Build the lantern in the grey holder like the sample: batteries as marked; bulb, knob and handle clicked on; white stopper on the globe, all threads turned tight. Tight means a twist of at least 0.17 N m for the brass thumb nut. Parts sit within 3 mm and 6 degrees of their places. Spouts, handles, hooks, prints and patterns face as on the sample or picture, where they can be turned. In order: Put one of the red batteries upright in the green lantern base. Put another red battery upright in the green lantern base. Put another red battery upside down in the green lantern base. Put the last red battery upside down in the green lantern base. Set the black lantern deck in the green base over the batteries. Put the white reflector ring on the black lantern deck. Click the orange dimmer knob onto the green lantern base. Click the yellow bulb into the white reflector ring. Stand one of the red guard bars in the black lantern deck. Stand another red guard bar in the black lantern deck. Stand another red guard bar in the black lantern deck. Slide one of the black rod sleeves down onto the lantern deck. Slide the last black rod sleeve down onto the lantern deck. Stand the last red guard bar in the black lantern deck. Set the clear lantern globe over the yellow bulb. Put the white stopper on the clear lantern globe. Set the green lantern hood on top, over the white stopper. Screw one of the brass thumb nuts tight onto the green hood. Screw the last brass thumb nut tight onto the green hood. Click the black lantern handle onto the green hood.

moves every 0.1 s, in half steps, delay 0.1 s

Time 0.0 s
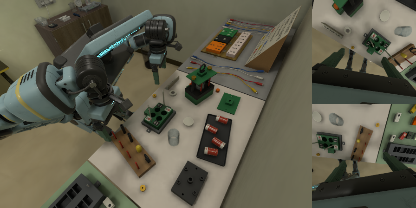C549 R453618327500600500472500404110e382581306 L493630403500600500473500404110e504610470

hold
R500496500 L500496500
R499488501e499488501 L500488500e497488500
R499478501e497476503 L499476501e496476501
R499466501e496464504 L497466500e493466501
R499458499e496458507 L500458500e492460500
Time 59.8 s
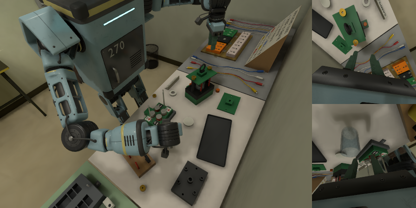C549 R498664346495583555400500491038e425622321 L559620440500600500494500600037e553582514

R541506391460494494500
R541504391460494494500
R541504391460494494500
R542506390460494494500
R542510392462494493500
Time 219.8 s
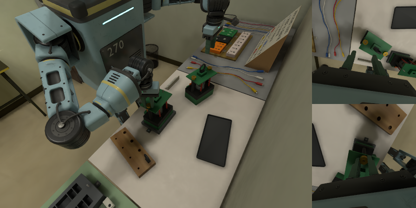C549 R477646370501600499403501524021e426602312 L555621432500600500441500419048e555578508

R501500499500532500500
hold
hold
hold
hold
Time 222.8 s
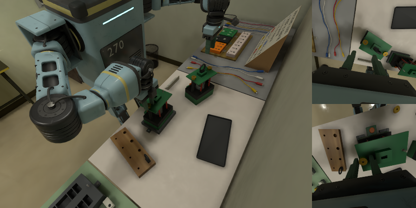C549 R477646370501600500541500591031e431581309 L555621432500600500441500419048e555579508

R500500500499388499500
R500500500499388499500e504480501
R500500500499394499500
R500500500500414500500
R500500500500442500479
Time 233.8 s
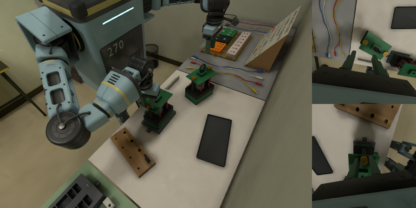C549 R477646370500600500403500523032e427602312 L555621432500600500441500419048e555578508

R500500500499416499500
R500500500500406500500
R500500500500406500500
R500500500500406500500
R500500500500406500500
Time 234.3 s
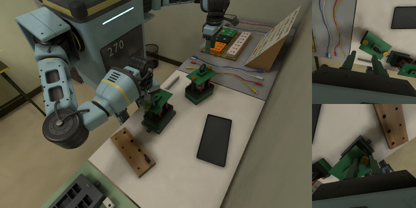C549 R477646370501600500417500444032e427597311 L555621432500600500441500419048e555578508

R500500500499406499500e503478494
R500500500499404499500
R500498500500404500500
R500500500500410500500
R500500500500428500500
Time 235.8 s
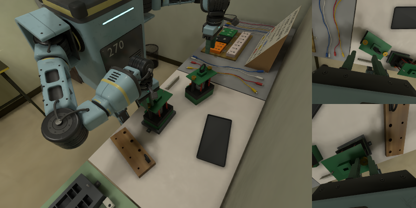C549 R477646369500600499416500446022e427597311 L555621432500600500441500419048e555579508

R503500503501598499500
R504500501503600500500
R504500501501596499500
R503500500500576500500e499510504
R501500501500552500500
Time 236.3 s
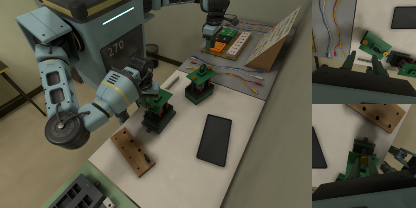C549 R477646370500600500403501525022e427601312 L555621432500600500441500419048e555579508

R501500499500530500500
hold
hold
hold
hold
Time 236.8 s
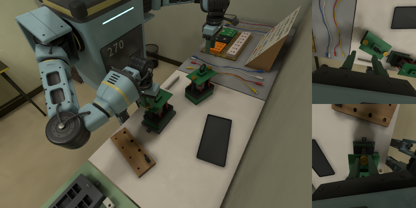C549 R477646370500600500407500537023e426602312 L555621432500600500441500419048e555578508

R501500499500486500510
R501500499500464500509
R500502500499436499500
R500500500499416499500
R500500500500408500500
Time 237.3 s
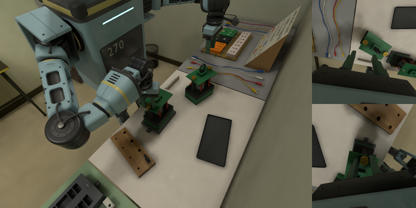C549 R477646370501600499400501494032e427600312 L555621432500600500441500419048e555578508

R500500500500406500500e504478493
R500500500500404500500
R500500500500404500500
R500500500499404499500
R500500500499404499500
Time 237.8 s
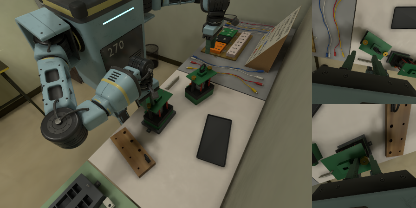C549 R477646370501600499441500419032e427595310 L555621432500600500441500419048e555579508

R501498501500404500500
R500500500500408500500e503478497
R500500500500426500500
R500500500500452500479
R500500500500492500500
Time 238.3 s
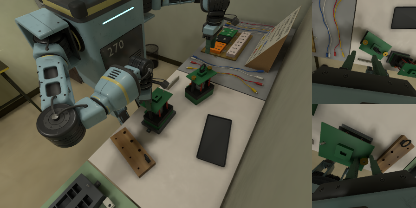C549 R477646370501600500509500400025e428591310 L555621432500600500441500419048e555578508

R500500500500530500500
R500500500500562500500
R500500500500584500500
R500500500500594500500
R501500501501598501500e497512503
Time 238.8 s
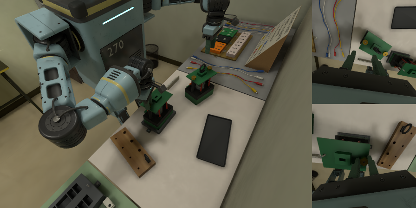C549 R477646370501600499455500411023e428595310 L555621432500600500441500419048e555578508

R501500501503600500500
R501500501501598499500
R500500503503596500500
R503500503503596500500
R504500501500600500500e500514503
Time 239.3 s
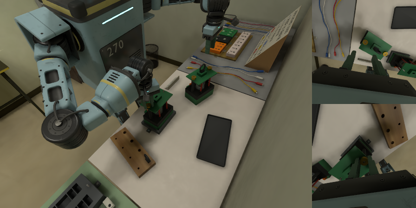C549 R477646370500600500402500479023e426599311 L555621432500600500441500419048e555578508

R504500501500596500500
R503500503500576500500
R500500500500552500500
R501500499500528500500
hold
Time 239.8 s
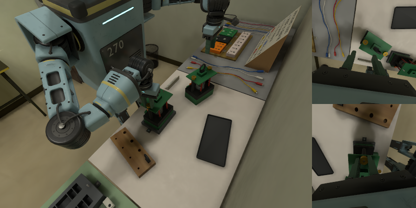C549 R477646370500600500407500536022e426602312 L555621432500600500441500419048e555578508

hold
hold
R501500499500504497510
R501500499500504497508
R501500499500502500500
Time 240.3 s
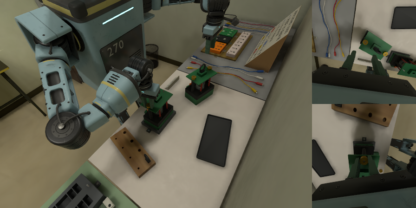C549 R477646370501600500407501538032e426602312 L555621432500600500441500419048e555578508

hold
hold
hold
hold
hold
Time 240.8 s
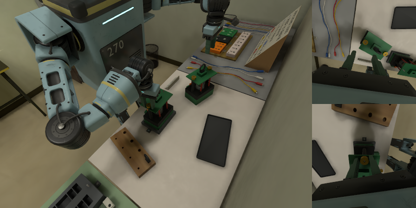C549 R477646370501600500408501538030e426602312 L555621432500600500441500419048e555578508

hold
hold
hold
hold
hold
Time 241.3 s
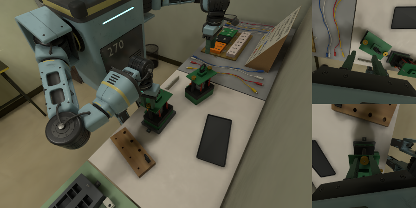C549 R477646370501600500407501538030e426602312 L555621432500600500441500419048e555578508

hold
hold
hold
hold
hold
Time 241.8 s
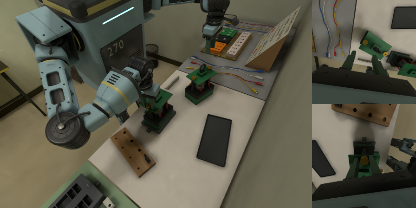C549 R477646370501600500407501538030e426602312 L555621432500600500441500419048e555578508

R500478500 L480512497500508500500
R497458492500498500500 L459526496500518500500
R489450463500492500500 L436540493500528500500
R479454431500486500500 L422550490500536500497
R471462410500480500500 L415554489500540500500
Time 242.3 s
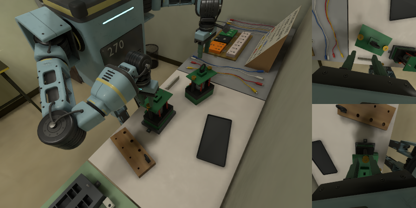C549 R475637362501600500406501533030e420596308 L543629431501600500426500432045e555582506

R467470400500478500500 L414554490501540501500
R467474397500478500500e407460478 L415552492501538501500
R469476398499478501500e414460485 L417552490500538500500
R469476398499478501500 L414554490499538501500
R467474397499478501500 L414554490499538501496
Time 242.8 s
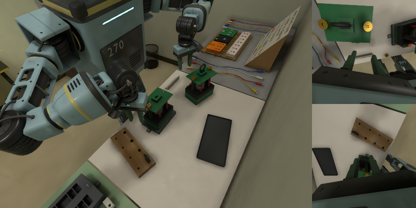C549 R467629335501600500401501513030e396586303 L520643428500600500407500463045e555592496

R466476398500478500500 L417554490500540500500
R466476398500478500500 L417552490500540500500
R467476400499478501500 L417552490500538500500e486542435
R470476403499478501500 L415556492500538500500e480544432
R474480421499482501500 L417560490500538500500
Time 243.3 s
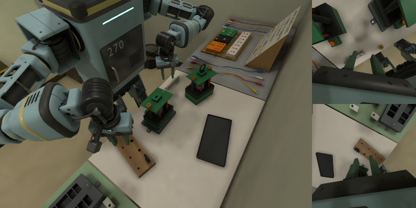C549 R458622308500600500400500493030e381580304 L497658426501600500400501499041e552604479

R481486445499488501500 L417568490501538501497
R491494472499494499500 L426578492500534500500
R497498492499498499500 L439584493499528501500
L463574497499516501500
L484558499500508500500
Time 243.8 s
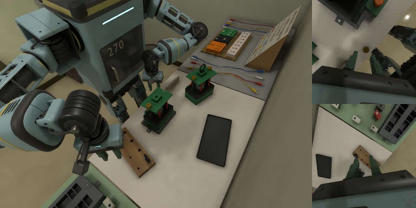C549 R455621301500600500401500487030e379579305 L479678424500600500404500526038e542618467

L497532500500502500500
L500510500
hold
hold
L501510499
L501520499
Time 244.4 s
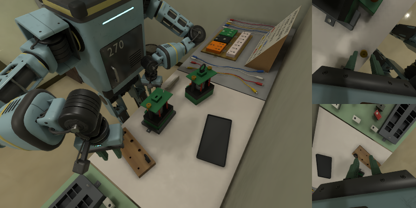C549 R455621301500600500401500487030e379579305 L479683424500600500404500527038e541620468

L500524500
L501522501
L500514500
L500504500
hold
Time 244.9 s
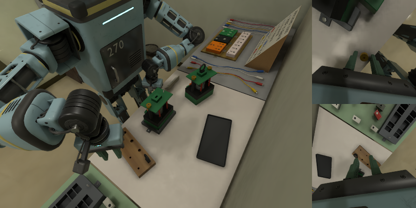C549 R455621301500600500401500487030e379579305 L479688424500600500404500527038e540622469

L500500500500498500462
Le504494496
hold
hold
hold
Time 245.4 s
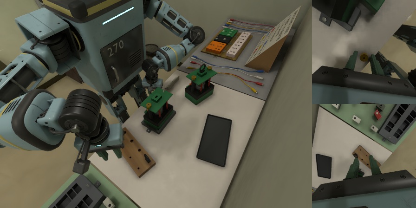C549 R455621301500600500401500487030e379579305 L479688424500600500404500526038e541621468

hold
hold
hold
hold
hold
L500476500
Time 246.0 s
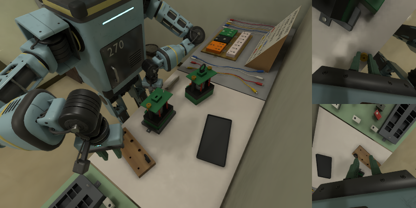C549 R455621301500600500401500487030e379579305 L479688424500600500404500527021e541621468

L500450500
L503424497500498500500
L506408491500494500500
L510402482500486500500
L514404469501478501500
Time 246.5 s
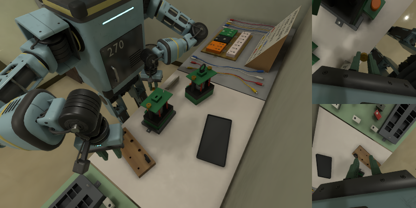C549 R455621301500600500401500487030e379579305 L480667422500600500402500521021e544614465

L520412458501472501500e510458465
L524420453500466500500e511456463
L524430450500464500500e511442463
L524438450500464500500e510442465
L525444449500464500500e506452472
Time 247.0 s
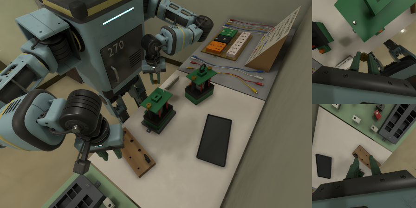C549 R455620301500600500401500487030e379579305 L486646409500600500400500491021e547600455

L524452450500464500500e504454473
L524452450499464499500e504444473
L524456450499466499500e500454477
L522468455500468500500e496474482
L520482463500472500500
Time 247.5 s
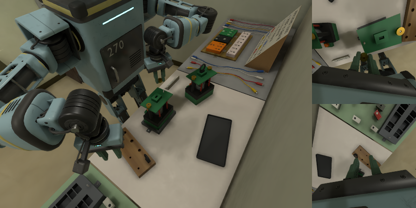C549 R455621301500600500401500487030e379579305 L493634396500600500409500459021e548589449

L513504476500482500500
L504520487500492500500
L501518496
hold
hold
